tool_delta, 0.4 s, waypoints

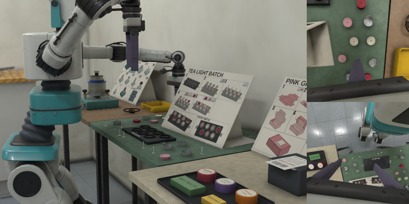R -76 129 1459, 0 100 0, -17 0 99, 128. L 122 396 2010, 0 100 0, -57 0 82, 0. Base. Camera 1242, 0 18 98, 100 1 0

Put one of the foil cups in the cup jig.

R500500500 L483547508500500492501 B500500500
